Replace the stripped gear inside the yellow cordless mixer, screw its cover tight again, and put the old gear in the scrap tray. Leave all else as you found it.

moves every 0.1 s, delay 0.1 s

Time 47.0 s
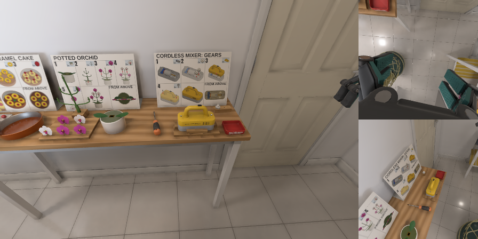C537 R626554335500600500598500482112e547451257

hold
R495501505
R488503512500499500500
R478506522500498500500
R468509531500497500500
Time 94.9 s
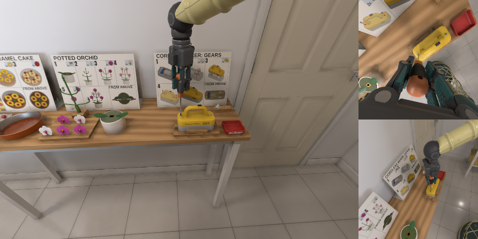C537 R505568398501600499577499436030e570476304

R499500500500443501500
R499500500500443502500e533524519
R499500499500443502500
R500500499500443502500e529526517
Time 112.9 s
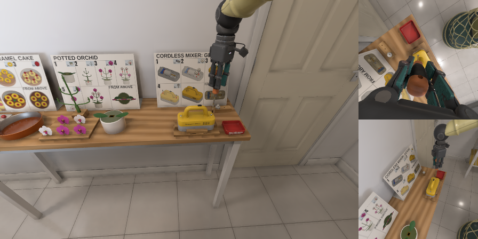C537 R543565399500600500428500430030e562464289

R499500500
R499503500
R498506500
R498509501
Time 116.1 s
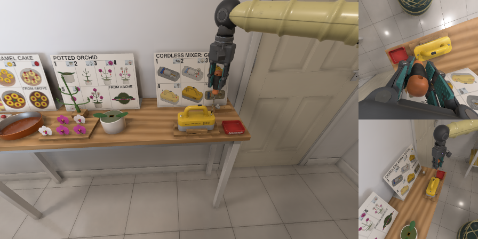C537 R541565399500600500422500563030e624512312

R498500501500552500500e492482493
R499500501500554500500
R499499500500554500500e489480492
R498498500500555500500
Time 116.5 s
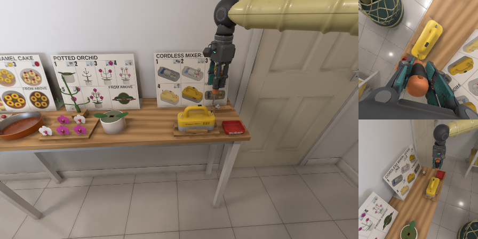C537 R541565399500600500490500599030e620505309

R499499501499555500500e487480492
R499499501499554500500
R500500501500554500500e486480491
R500499501500556500500
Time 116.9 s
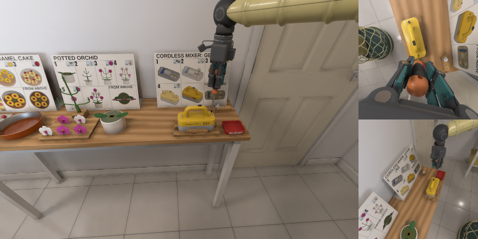C538 R541565399500600500565500576030e614496305

R500499500500557500500e483478489
R500499500500557500500
R500500500500557500500e478478489
R500499500500558500500
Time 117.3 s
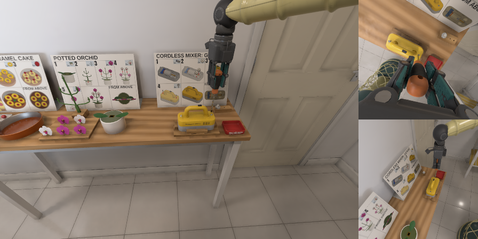C537 R541565400500600500600500500030e606486301

R501499500500559500500e473477488
R501499500499559500500
R500500500499560500500e467477488
R500499500500560500500
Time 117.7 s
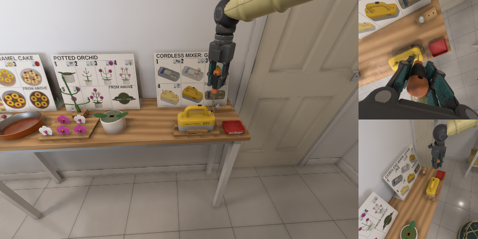C538 R541565400500600499563499422030e592476296

R500499499500560500500e462479487
R500499498500560500500
R500500499500560499500e457483488
R500500499500559499500
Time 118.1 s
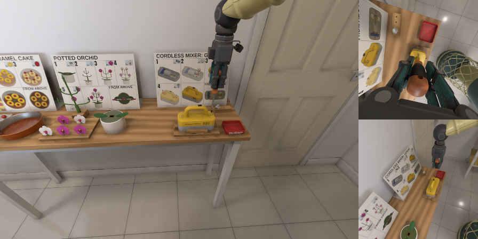C538 R542565399500600500467500405030e575468291

R500499499500557500500
R500499499500540500500e468493493
hold
R501500500500503500500
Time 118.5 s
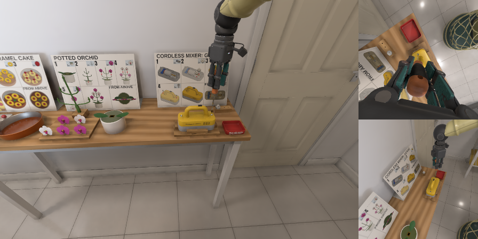C538 R542565399500600500429500430030e562464289

hold
hold
R499502500
R501506500
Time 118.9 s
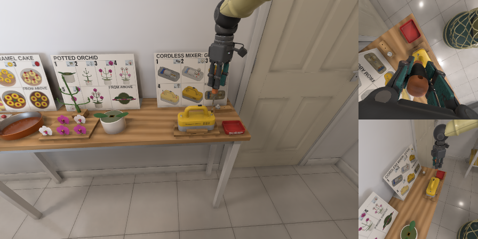C537 R542565399500600500428500430030e562464289

R502509500
R500509500500499500500
R499505500500481500500
R500503501500458499500e534508508
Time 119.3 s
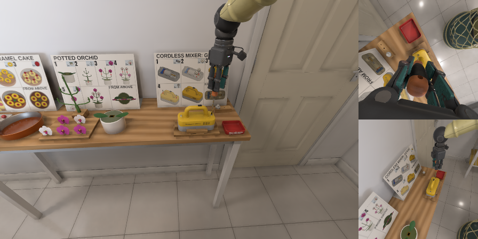C537 R542568399501600500436500423030e564465290

R501502501500446500500
R501501502500443501500e549516511
R500501501500443501500
R499501501500443501500e543520512
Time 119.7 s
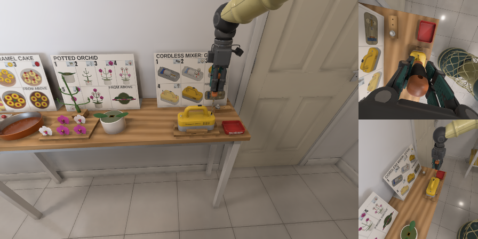C537 R542568399501600500513499401030e582471294

R499501501500442501500
R500501501500442501500e539523512
R499501500501443501500
R499501500501443501500e535524512
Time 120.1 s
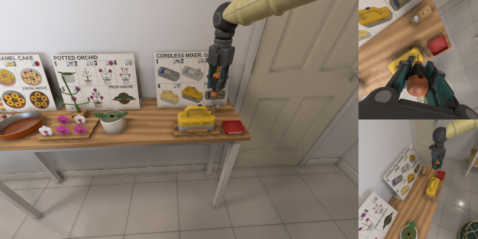C538 R542568400501600500584499445030e597479298

R499501499500443501500
R500501500499443501500e530527513
R500501499500443501500
R500500499500443501500e525526511
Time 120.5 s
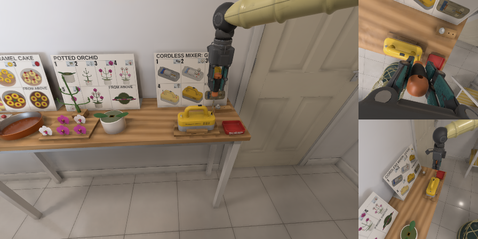C538 R541568399501600500593499537030e609490303

R500500499500443500500
R501501499500443500500e519525511
R501500499500444500500
R501500499500446500500e515522510
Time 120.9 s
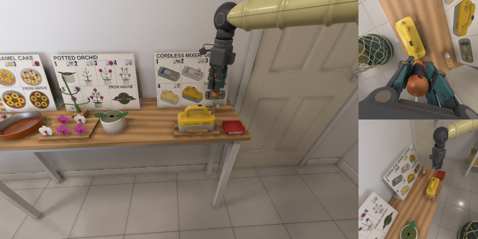C538 R541568399500600500535500594030e618500307

R500500500500445499500
R500500500500445499500e511521509
R500500500500446500500
R501500500501446500500e510520508
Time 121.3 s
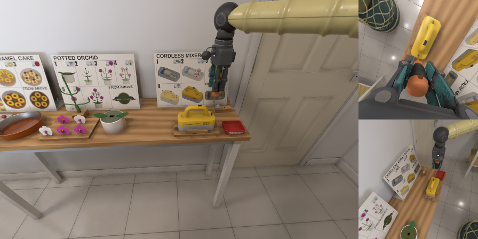C538 R542568399501600500464501593030e622508311

R500500500501446500500
R500500500500446500500e508519508
R500497499500456500500
R500490499500477500500
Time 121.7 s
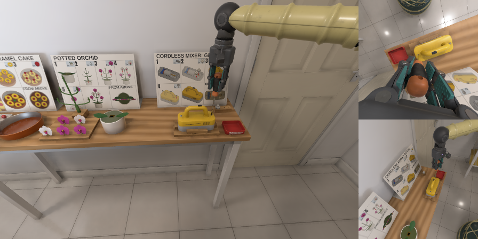C538 R542568399500600500410500544030e626516313

R499487498500504500500
R498491499500531500500e495488495
R498497500499549500500e493486494
R499500501499554500500
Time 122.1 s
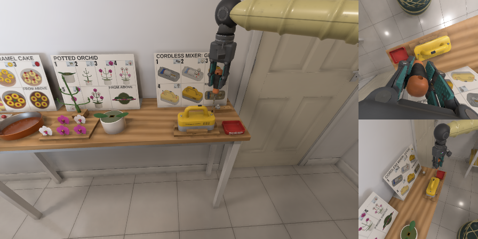C537 R542565399500600500431500572030e624511312

R499499500500554500500e491481492
R499498499500554500500
R499499500500555500500e490480491
R499500501500555500500
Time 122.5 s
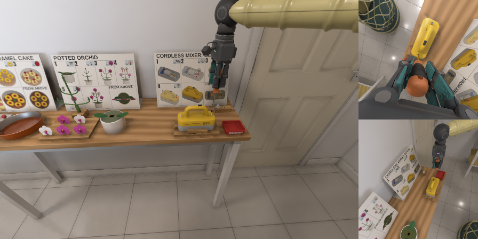C537 R541565399500600500505500600030e619503308

R499500501500554500500e487480491
R499499500500555500500
R500499500500556500500e485479490
R500499500499557500500
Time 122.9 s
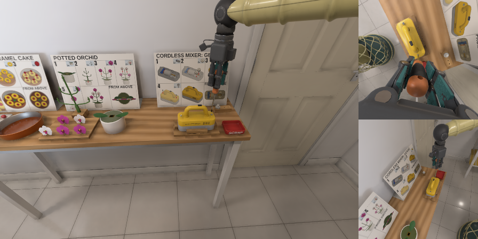C537 R541565399501600500577499564030e613494304

R500499500499557500500e481478490
R499499501500557500500
R499499500500557500500e477477488
R500499500500557500500
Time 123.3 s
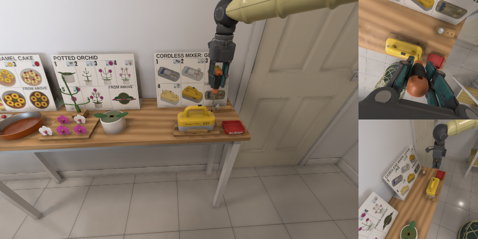C537 R541565400500600500596500473030e604484300

R501500500500558500500e472477488
R500499500500559500500
R500499499500560500500e465478487
R500499499500560500500
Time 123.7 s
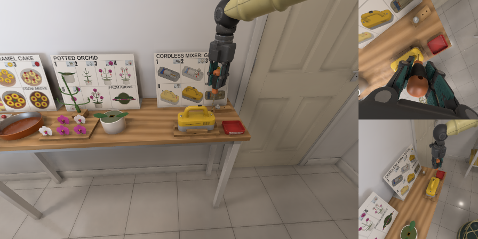C537 R542565400500600500540500408030e590474295

R500500499500560500500e460481488
R500499500500560500500
R500500499499559500500e455485490
R500499499500550500500
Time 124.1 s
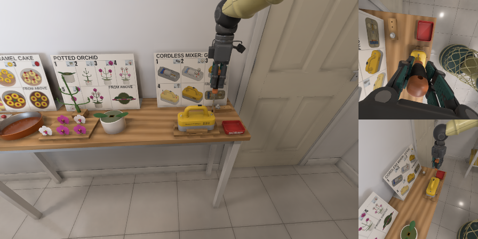C537 R542565399500600500463500407030e572467290

R500499500500528499500e479495496
R500499500
hold
hold
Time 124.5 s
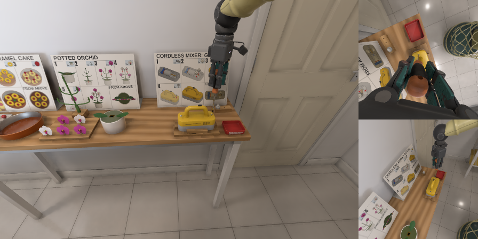C538 R542565399501600500442500419030e566465289

R498503500
R498507500
R499509500
R499508500500497500500
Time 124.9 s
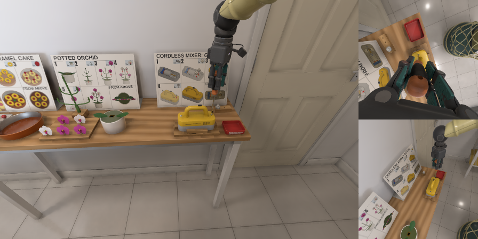C538 R542568399501600500442500418030e566466290

R499504499500477500500
R499502500500455500500e537510507
R501502500500445501500
R502501500500442501500e548518511
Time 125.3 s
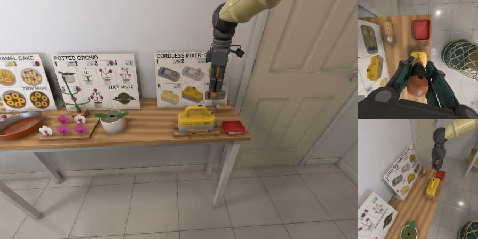C537 R541568399501600500492500400030e577469293

R500501500500442501500
R499501500500443500500e541521513
R499501500500442501500
R500501500500442501500
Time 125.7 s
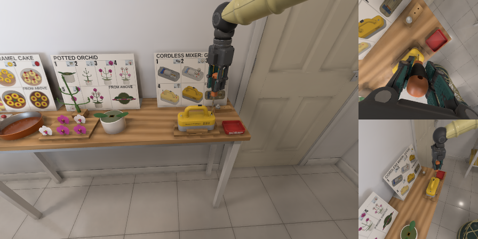C538 R541568399502600500570499429030e594477297

R501501500500443501500e535525511
R500501500500443501500
R501501500500443501500e531526512
R501501499500442501500
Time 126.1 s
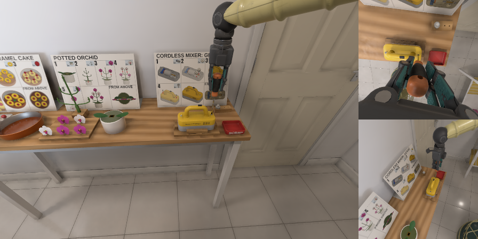C538 R541568399502600500600498506030e607487302

R501501500500442501500e525526511
R500501500500443501500
R500501500500445501500e520525511
R500500500500445500500
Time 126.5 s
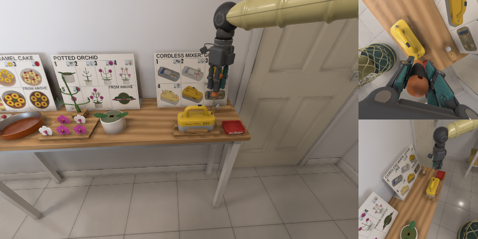C538 R541568399501600500562499579030e615497306

R501500500500445501500e516524510
R500500500500446501500
R500500500500446501500e513523509
R500500500500446500500
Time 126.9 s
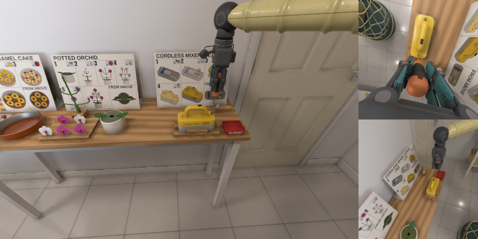C537 R542568399501600500475500597030e621506310

R500500500500446500500e511521508
R500500499500446500500
R500500499500446501500e509520508
R500500499500446500500
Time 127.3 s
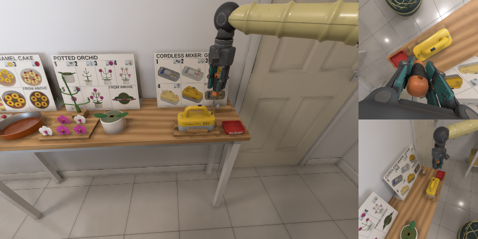C538 R542568399501600500418500557030e625515313

R500497500500457500500
R500489500499479500500e500505503
R500487500499507500500e497496499
R499492500500534500500e495487495
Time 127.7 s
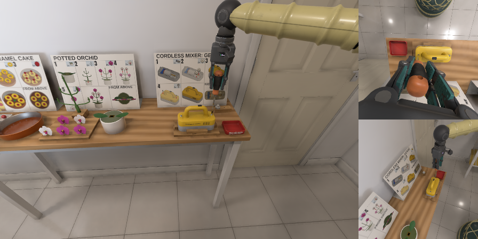C538 R542565399500600499404500528030e626517314

R498497499500549500500e494483493
R499500499500554500500
R500500500500555500500e492481491
R499499499500555500500
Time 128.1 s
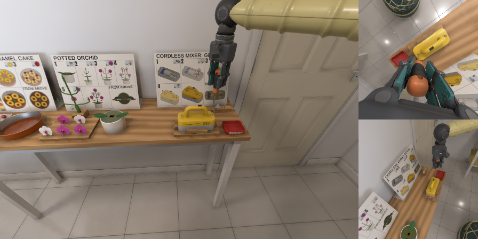C537 R542565399500600500451500587030e623509311

R499499500500555500500e491481492
R499498500500555500500
R499499500499554500500e488481492
R499500500499554500500
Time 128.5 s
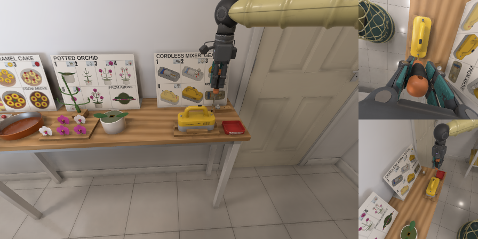C537 R541565399500600500539500592030e618500307

R500500500500555500500e486479490
R499499500500555500500
R499499499500555500500e483478489
R499499500500557500500
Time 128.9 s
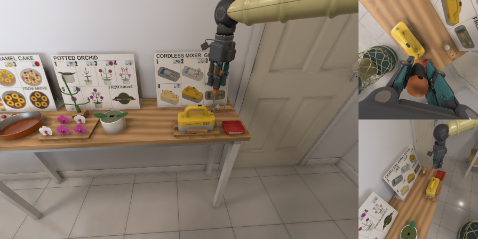C537 R541565399500600500591500542030e611491303

R499499500500557500500e478477489
R499499500500557500500
R500499500500558500500e473477488
R500499500500560500500
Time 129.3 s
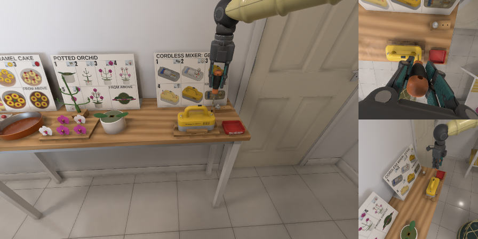C538 R541565399500600500591500459030e600481298

R499499500500560500500e467478488
R499499500500560500500
R500500500500560500500e462480489
R500500500500559500500
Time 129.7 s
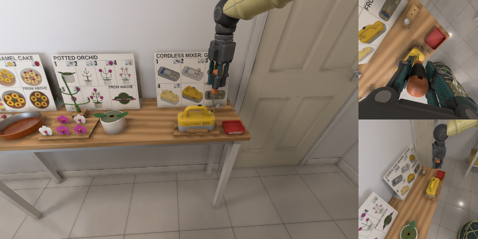C538 R541565399500600500524500403030e585471293

R500500500500560500500e457483490
R500499500500550500500
R500499500500527500500
hold
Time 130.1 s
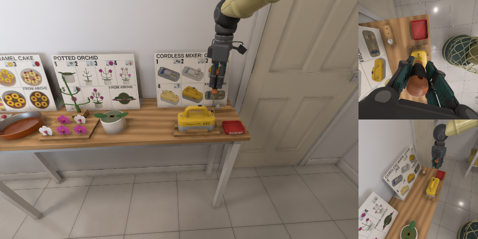C537 R542565399500600500457500410030e570466290

hold
R499499500500500500500
hold
hold
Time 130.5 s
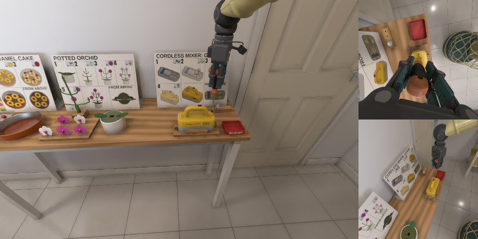C537 R541565399500600500456500410030e570466290

R500503500
R500507499
R500509499
R500508500500496500500
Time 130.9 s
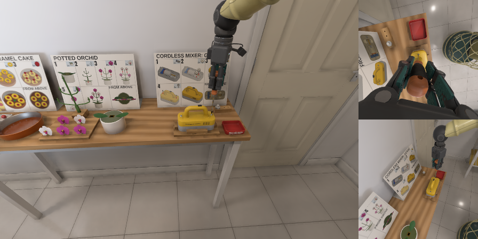C538 R542568399500600500457500410030e570466291

R500504500500476500500e520507506
R499502500500455500500e537513509
R501501500500446501500
R501501501500443501500e543519512
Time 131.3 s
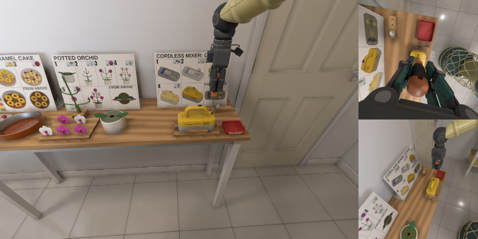C537 R541568399501600500510500400030e581471294

R499501501500442501500e542521513
R499501500500442501500e539523512
R499501500501443501500e537523511
R500501500501443501500
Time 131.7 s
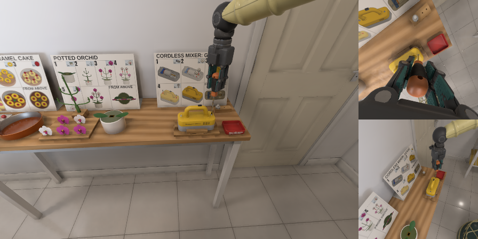C538 R541568399502600499582498443030e597479298

R500501500500443502500e533525511
R500501500500444502500e532527512
R500501499500443502500
R500500499500443501500e526526511
